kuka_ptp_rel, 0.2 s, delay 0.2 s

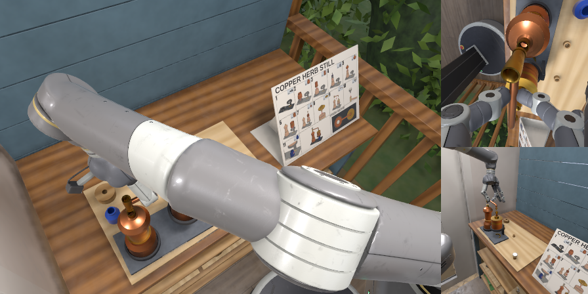R joints -33 58 -51 67 -3 110 -16, 655 53 301, -32 -12 -94, 81 -55 -21, 5, tips 0 -17 175, 30 104 173, 0 12 177, -30 95 176. Torso joints 926. Base. Camera 424 313 940, 16 -56 -81, -92 -38 7

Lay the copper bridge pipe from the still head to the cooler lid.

PTP_REL {A1 0.21, A2 1.33, A3 -0.04, A4 -0.85, A5 -0.03, A6 0.62, A7 -0.12}
GRIP(0.0)
